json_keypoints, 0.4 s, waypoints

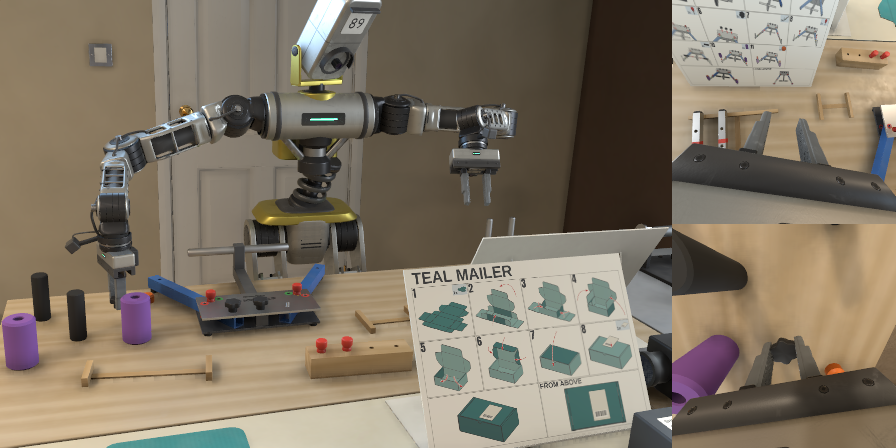R 396 -538 48, 0 0 -100, -96 -29 0, 29. L 457 275 253, 57 -15 -81, -26 -97 -1, 36. Base. Camera 1925 -550 670, -91 30 -28, 30 95 4
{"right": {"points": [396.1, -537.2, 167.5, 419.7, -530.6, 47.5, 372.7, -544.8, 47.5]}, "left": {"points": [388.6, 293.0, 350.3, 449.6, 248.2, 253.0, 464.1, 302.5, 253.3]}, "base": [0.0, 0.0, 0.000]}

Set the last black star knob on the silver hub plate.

{"right": {"points": [404.6, -503.6, 195.6, 411.3, -495.9, 75.6, 397.0, -511.1, 75.6]}, "left": {"points": [388.6, 293.1, 350.3, 449.6, 248.3, 253.0, 464.1, 302.6, 253.3]}}
